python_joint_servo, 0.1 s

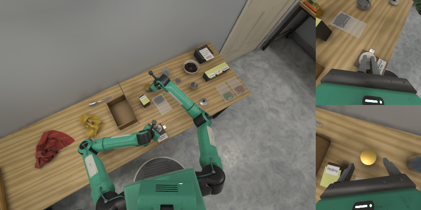R joints 58 18 -45 74 -126 79 -8, 775 -91 74, 35 35 -87, 70 -71 0, 90. L joints 60 24 -77 129 -137 79 42, 439 -64 87, 35 -50 -79, -82 -57 0, 11. Torso joints 558. Base. Camera 194 -7 1221, 34 -8 -94, -24 -97 0
right.servo_j([1.020, 0.322, -0.794, 1.294, -2.198, 1.383, -0.134])
right.gripper.move(0.090)
left.servo_j([1.043, 0.418, -1.336, 2.249, -2.395, 1.378, 0.728])
left.gripper.move(0.011)
torso.move(0.558)
base.move(0.000, 0.000, 0.000)

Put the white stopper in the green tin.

right.servo_j([1.021, 0.321, -0.794, 1.290, -2.198, 1.382, -0.136])
left.servo_j([1.026, 0.426, -1.346, 2.239, -2.410, 1.361, 0.719])
left.gripper.move(0.000)
